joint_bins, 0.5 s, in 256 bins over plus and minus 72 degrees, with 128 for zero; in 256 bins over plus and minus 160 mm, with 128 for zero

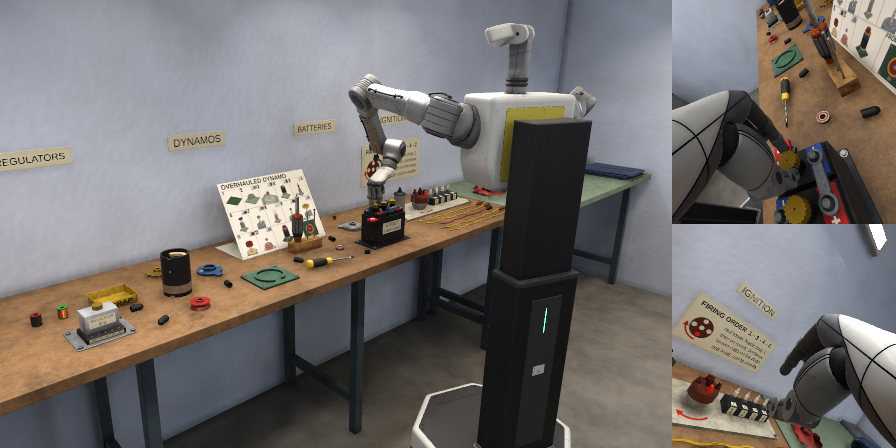R joints 74 73 -123 130 -33 -85 133, 588 -276 1091, 70 -5 -72, 72 -5 70, 18, tips 15 26 134, 16 75 135, 7 46 79, -11 43 71. L joints 97 33 -127 77 -68 81 -10, 568 203 968, -1 0 -100, 50 -87 0, 11, tips 16 -33 133, 16 -71 136, 7 -49 68, -11 -46 60. Torso joints 847. Base. Camera -1278 1157 1538, 88 -37 -30, -39 -92 1

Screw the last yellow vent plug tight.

128 128 128 128 128 128 128 44 128 128 128 128 128 128 128 128 128 128 128 128 133 136 131 133 137 129 147 43 127 134 129 128 124 128 128 128 133 128 130 133 128 128 128 128
